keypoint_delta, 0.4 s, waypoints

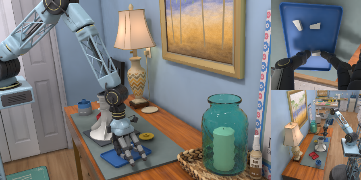R -111 615 1174, -1 100 0, 60 0 -80, 29, tips 0 -27 176, 30 125 156, 0 25 178, -30 122 159. Camera 1414, -2 26 96, 100 8 0

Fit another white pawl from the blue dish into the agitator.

R500502500513500484488500517t500503500i500500500m500497500r500503497
